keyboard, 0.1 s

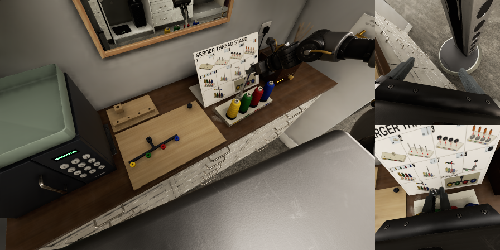R 304 500 636, -34 76 55, 85 0 52, 12. L -214 712 -77, 65 75 17, -39 51 -77, 110. Base. Head -22 57. Camera 1621, 0 84 54, 100 0 0

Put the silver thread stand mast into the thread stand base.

R> a1 z10
